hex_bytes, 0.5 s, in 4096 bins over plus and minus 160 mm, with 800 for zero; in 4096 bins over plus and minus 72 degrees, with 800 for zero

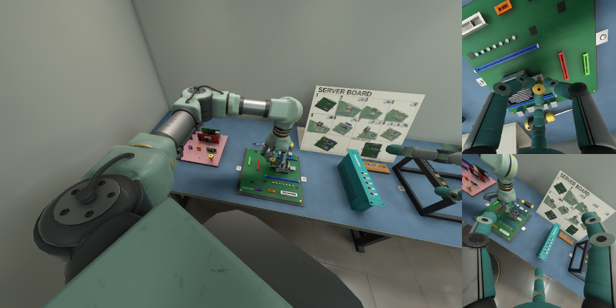R 367 203 181, -6 60 80, 99 11 -1, 142, tips 0 -82 147, 71 41 147, -71 41 147. L 177 509 420, 0 100 -1, -100 0 5, 15, tips 0 15 146, 14 -7 145, -14 -8 146. Base. Head 38 48. Camera 575, 0 75 66, 100 0 0

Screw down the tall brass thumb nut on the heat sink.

8008008008008008000008008008008008008008008008007FF8058027FD804EA0FEB800800800800800800800800800800800800800800
